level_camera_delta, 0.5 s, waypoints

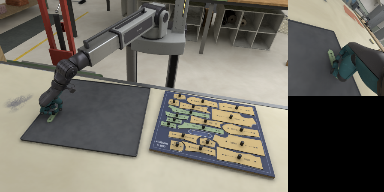R -402 675 693, 0 100 0, -82 0 -58, 0, tips 18 35 104, 19 58 104, 7 34 82, -8 30 75, -17 31 66. Base. Camera 685, 2 62 78, 100 -4 0

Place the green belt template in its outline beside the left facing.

R508473499500500500501t501503499i501496498m500497492r500498493l500499494 B500500500
